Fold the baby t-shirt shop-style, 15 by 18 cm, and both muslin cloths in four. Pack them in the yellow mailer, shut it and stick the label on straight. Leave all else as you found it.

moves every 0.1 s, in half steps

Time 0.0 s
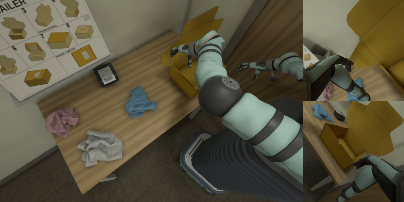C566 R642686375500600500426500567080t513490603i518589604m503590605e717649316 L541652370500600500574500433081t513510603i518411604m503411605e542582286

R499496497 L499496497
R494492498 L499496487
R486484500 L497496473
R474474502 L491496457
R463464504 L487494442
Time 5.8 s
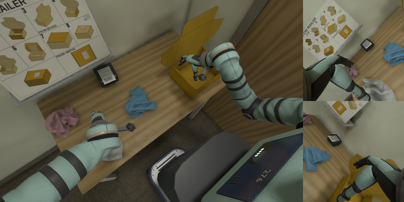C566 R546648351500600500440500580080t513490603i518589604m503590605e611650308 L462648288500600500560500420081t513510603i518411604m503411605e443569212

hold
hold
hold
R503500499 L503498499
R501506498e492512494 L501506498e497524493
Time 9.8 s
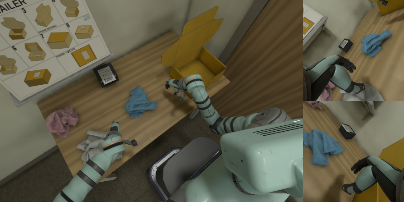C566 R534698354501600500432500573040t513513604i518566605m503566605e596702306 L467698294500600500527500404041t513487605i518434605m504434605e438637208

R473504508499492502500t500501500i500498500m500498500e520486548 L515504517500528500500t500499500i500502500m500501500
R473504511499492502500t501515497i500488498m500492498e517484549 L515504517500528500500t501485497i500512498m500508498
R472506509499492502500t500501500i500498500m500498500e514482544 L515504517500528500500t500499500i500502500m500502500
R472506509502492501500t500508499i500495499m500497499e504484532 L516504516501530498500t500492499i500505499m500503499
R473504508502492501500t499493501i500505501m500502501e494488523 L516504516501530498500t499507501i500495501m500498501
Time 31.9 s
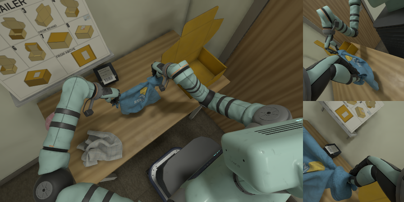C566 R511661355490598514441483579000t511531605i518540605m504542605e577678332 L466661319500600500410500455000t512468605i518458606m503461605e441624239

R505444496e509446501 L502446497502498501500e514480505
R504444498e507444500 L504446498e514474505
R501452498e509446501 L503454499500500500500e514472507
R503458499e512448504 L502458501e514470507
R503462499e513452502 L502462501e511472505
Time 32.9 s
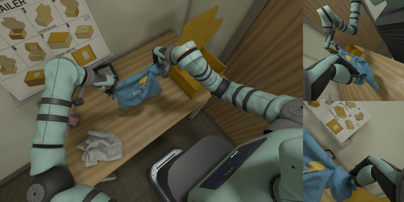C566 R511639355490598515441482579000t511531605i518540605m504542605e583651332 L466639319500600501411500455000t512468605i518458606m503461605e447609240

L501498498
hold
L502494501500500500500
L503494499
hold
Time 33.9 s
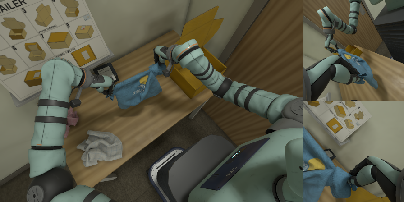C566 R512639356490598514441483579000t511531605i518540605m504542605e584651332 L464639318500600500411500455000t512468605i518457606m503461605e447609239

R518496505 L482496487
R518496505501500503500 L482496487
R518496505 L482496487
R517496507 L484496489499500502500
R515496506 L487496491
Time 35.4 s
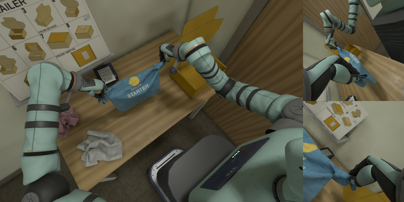C566 R518639359489598514441482579000t511531605i518539604m504541605e588652333 L458639314500600499411500455000t512467605i518457606m503460606e446609236

hold
hold
hold
hold
hold
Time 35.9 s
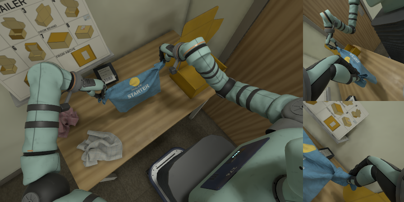C566 R518639359489598514441482579000t511531605i518539604m504541605e588652333 L458639314500600499411500455000t512467605i518457606m503460606e446609236

hold
hold
hold
hold
hold
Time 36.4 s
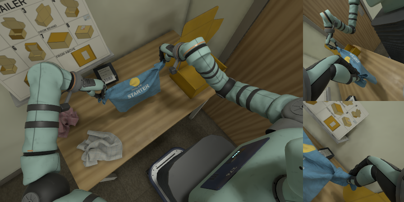C566 R518639359489598514441482579000t511531605i518539604m504541605e588652333 L458639314500600499411500455000t512467605i518457606m503460606e446609236

hold
hold
hold
hold
hold
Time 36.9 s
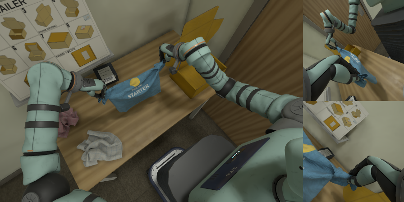C566 R518639359489598514441482579000t511531605i518539604m504541605e588652333 L458639314500600499411500455000t512467605i518457606m503460606e446609236

hold
hold
hold
R501498498505500503500 L500498500
R499500497510498507500 L502498501
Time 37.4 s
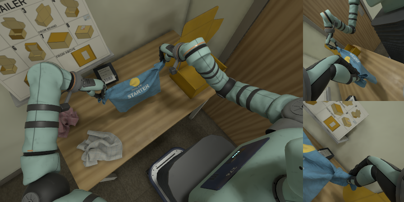C566 R517639359488598516442480579000t511531605i518539604m504541605e589652333 L457639314500600499411500455000t512467605i518457606m503460606e446609236

R499500497515498510500 L503500502
R498502499518500513500 L502500504
R497502498520500514500 L501500506
R497502498520500514500 L501500506
R497502498519500515500 L501502506
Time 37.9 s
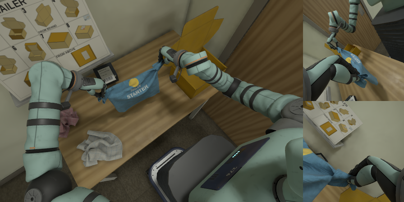C566 R516640359478593530444463574000t511531605i518539604m504541605e597654334 L457640316500600499411500455000t512467605i518457606m503460606e447609238

R497502498520500516500 L502502504
R497504498521500515500e533500506 L502500504
R497502498520500514500 L501500506
R497502498520500514500 L501500506
R497504498521500515500 L501500503
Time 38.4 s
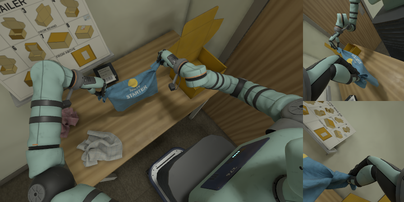C566 R514641359465580548452441564000t510531605i518539604m504542605e605655335 L457641318500600499411500455000t512467605i518457606m503460606e448609240

R497504498520500516500 L501500503
R496504499519500515500 L501502506
R496502499520500514500 L501502506
R496504499521500515500e514500500 L502500504502498501500
R496504499521500515500 L502500504
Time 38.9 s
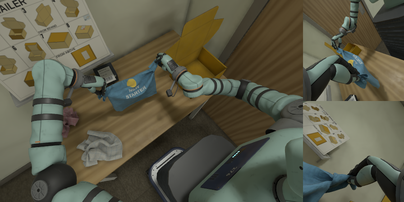C566 R512642360454564562462423551000t510531605i518539604m504542605e611657334 L457642319500600500411500455000t512467605i518457606m503460606e448610241

R495504497520500514500 L499502504
R495504497519500515500 L499500504
R496504499519500515500 L502500504
R497502501516500511500 L503500502
R498500499511500508500 L502500501
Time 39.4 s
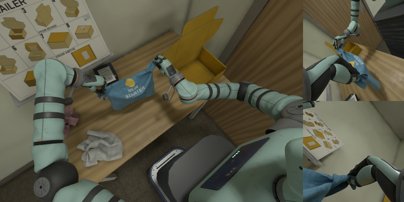C566 R510643360447546571473411537000t510531605i518539604m504542605e612659332 L456643321500600500411499454000t512467605i518457606m503460606e449610243

R499498497507500505500
hold
hold
hold
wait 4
R495498511498500499500e493490510 L493496510500494500500
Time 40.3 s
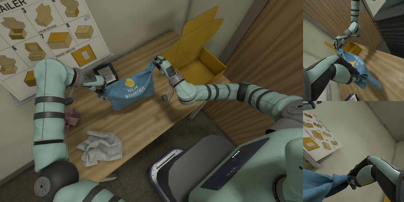C566 R509643360446543573474410534000t510531605i518539604m504542605e612659332 L456643321499600500411499454000t512467605i518457606m503460606e449610243

R485500526497500498500e486484517 L484496523500488500500
R477502537495500497500e477482518 L475498536500480500500
R471504545493500495500e473480518 L469500544500474500500
R471508545492500494500e471480517 L469502544502472501500
R473508542492500494500e473480515 L471502541502472501500
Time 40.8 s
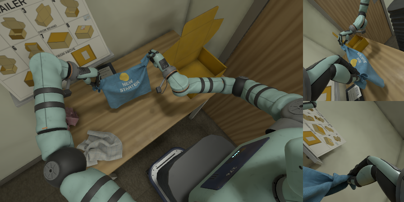C566 R502646371448549570471413539000t510531605i518539604m504542605e606654336 L449644331500600499421500438000t512467605i518457606m503460606e454608252

R477510537493500495500e475482512 L473502535502472501500
R479512534493500495500 L476502532501470503500
R481514528492498494500 L481504528502470501500
R483516525492498494500 L483506525502472501500
R487518522493500495500 L484508520502472501500
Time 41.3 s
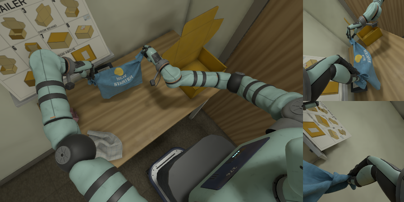C566 R495650380450556566466417544000t510531605i518539604m504542605e600650338 L441646340500600500441500419000t511467605i518457606m503460606e459606259

R489520519491500496500 L489510516502472501500
R491520513491500496500 L492510511502470501500i495529482
R494520508493500495500 L495510507502472501500
R498522503493500495500 L499512502500476500500
R500524500492500494500e493496503 L501514498500480500500
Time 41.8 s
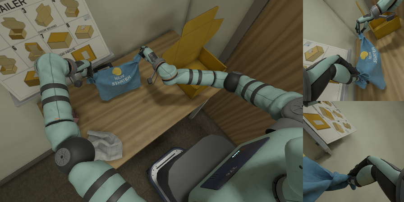C566 R493657384453563562463422550000t510531605i518539604m504542605e597649338 L439650344500600500464500407000t511466605i519458606m503460606e458608257

R503528495493500493500e496498502 L505522493
R507534493493500495500e498506496 L507532490
R507536490493500495500 L509536487
R509536487493500495500 L510540485
R510534485493500495500 L511538484
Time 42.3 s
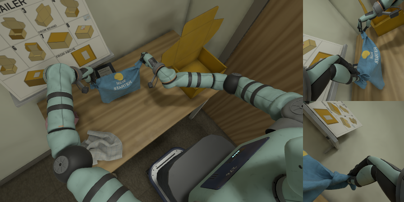C566 R494667382456569558459427555000t510531605i518539604m504542605e598651337 L440659342500600500468500405000t511466605i519458606m503460606e455614252

R510530485493500495500 L511534484500502500500
R513528485493500495500 L513532482500504500500
R514526483493500495500 L515530481500506500500
R514524480495500497500 L516528480500508500500e495514487
R515522479495500497500e508506496 L515526479500508500500
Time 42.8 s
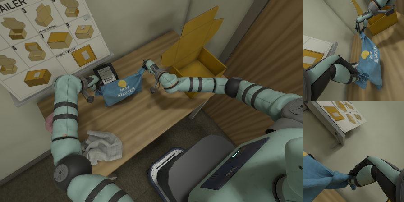C566 R497677378460574554456433559000t510531605i518539604m504542605e600655334 L443670338500600500464500407000t511466605i519458606m503460606e453620247

R516522477493500495500 L516526477500508500500
R519520477493500495500 L517526475500508500500
R519520477493500495500 L519526472500506500500
R520520475493500495500 L521524473500506500500
R519520472495500497500 L521524473500508500500
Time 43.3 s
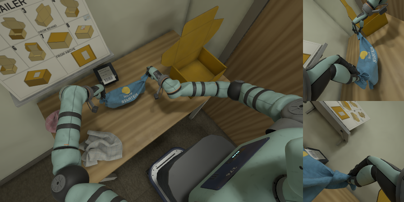C566 R502683371463579549453438563000t510531605i518539604m504542605e605658332 L448678331500600500458500409000t511466605i519458606m503460606e451624241

R518518474495500497500 L519524472500508500500
R520518475493500495500 L519524472500508500500
R521518473493500495500e513508495 L521524470501508498500
R519518472493500495500e513506495 L522524472499508497500
R519518472493500495500e512510489 L522522472498506499500
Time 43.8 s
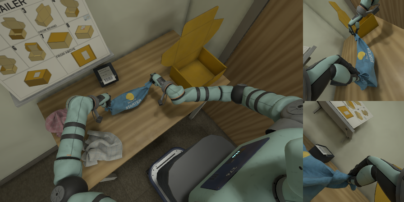C566 R507689365466582545451443566000t510531605i518539604m504542605e609661329 L453685325500600500451500413000t511466605i519458606m503460606e450629234

R519518472493500495500e512510489 L519522472500506500500
R519518472495500497500e512508489 L519526472500508500500
R520520475495500497500 L521524473500508500500
R519518477493500495500 L521524473500508500500
R518520478493498495500 L518526474500508500500
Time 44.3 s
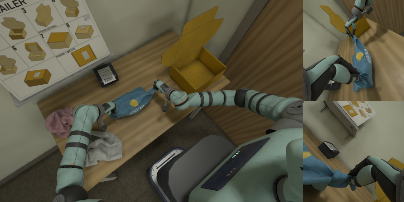C566 R512695358469586541448449569000t510531605i518539604m504542605e613664326 L458692318500600500446500416000t511466605i519458606m503460606e450633228

R516518477495496497500 L517524475500508500500
R517518475497496498500 L518524474500508500500
R518518478498494496500 L518524474500508500500
R518520478496494495500 L518526474500508500500
R519520477495494497500e514500500 L520524475500508500500
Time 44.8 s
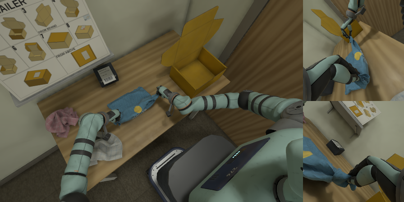C566 R517702351471589536443454568000t510531605i518539604m504542605e618665324 L463701310500600500439500421000t511466605i519458606m503460606e451638223

R518518478495494497500e513498502 L520524475500508500500
R518518478495496497500e513500499 L520524475500508500500
R516518477495496497500 L520524475500508500500
R516518477495494497500 L518524474500508500500
R516516477497494498500 L518524474500508500500
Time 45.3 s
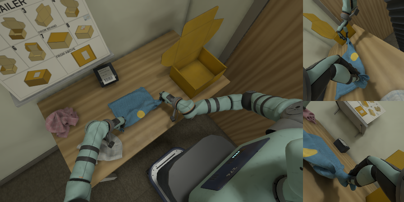C566 R522708345472591530438459567000t510531605i518539604m504541605e622665323 L469708303500600500433500426000t511466605i519458606m503460606e452642219

R518516478497494498500 L518524474500508500500m502515490
R518518478495494497500 L520524475500508500500
R518518478495496497500 L520524475500508500500
R516516477496496495500 L518524474500508500500
R516516477496494495500 L517524475500508500500
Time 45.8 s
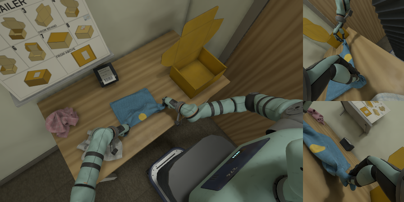C566 R526713339474593526434464565000t510531605i518539604m504542605e626666322 L474716297500600500428500431000t511466605i519458606m503460606e454646215

R514514483 L515518479500506500500
R511508488498498499500e505496503 L511512484499504502500
R506502492498498499500
L504498498
hold
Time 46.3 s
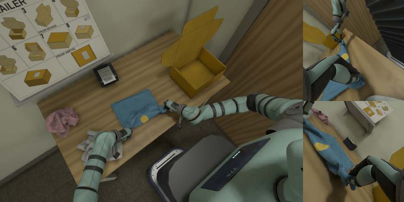C566 R529716336475594524432466564000t510531605i518539604m504542605e628665322 L476719293500600500425500434000t511466605i519458606m503460606e455647213

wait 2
Rt508541475i496476484
Rt507533482i497483490m500493495 Lt506468482i496521489m501508494
Rt504509496i500504500m499508500 Lt503493495i499500498m500492498
Rt502486500i500521502m499519501 Lt502516500i500482501m500481500
Rt503480500i500526501m499523501 Lt502522500i500477500m499479500
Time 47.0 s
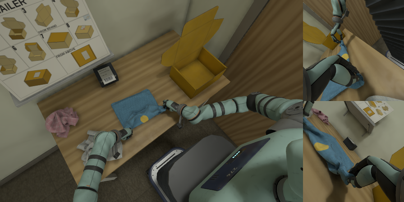C566 R529716336475594524431466564009t512529604i518549606m503553605e628665322 L476719293500600500425500434008t512470604i519450606m504448605e455647213

Rt503477500i499525499m500519500 Lt502525500i498476498m500482500
Rt501487500i499513499m500509500 Lt500513500i499488499
Rt500496500i500504500 L501498498t500504500
Ri500499500 Li500501500
Rt500502500 Lt500499500
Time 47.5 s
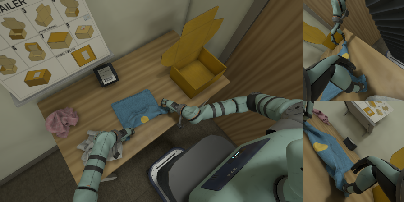C566 R529716336475594524431466564041t513512605i518566605m503566606e627665322 L476719293500600500425500434041t513487605i518434605m504434605e455647213

Ri500499500 Li500501500
hold
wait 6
R503480499 L501478498
R504460501 L499458497
R506444502 L496444495e477464494
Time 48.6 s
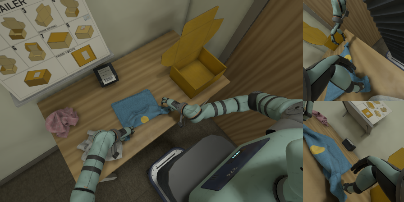C566 R529712336475594524432466564040t513513604i518566605m503566606e628664323 L476715293499600500425500434040t513487604i518434605m504434605e454645212

R508436503 L495438494500498500500
R507446505498500499500 L495444497501488498500
R507462505495500497500 L495456497499478497500
R507468505495500494500e498484520 L495464497498472499500
R507468505495500494500 L495466497500470500500
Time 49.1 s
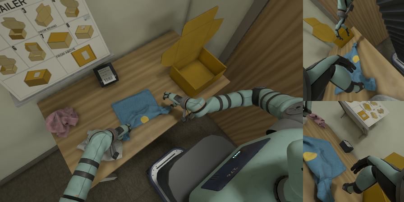C566 R531698338478595521430470565040t513513604i518566605m503566606e630660327 L474701292500600500438500422040t513487604i518434605m504434605e449636208

R505470506495500494500 L495468497500470500500
R505472506495500494500 L497468498500470500500
R505474506495500497500 L496470499500470500500
R504476505495500497500 L494472498501470498500
R505478506495500494500 L494472498500472500500
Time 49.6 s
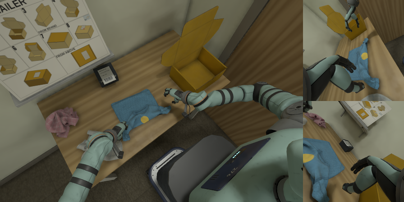C566 R532692339483597515429477567040t513513604i518566605m503566606e630657331 L472693292500600500463500407040t513487604i518434605m504434605e447631202

R504476508495500494500 L494474501500472500500
R503478507495500494500 L493476503500470500500
R503480507495500494500 L494478501500470500500
R504482508495500494500 L494478501500470500500
R504484508493500495500 L493480503500470500500
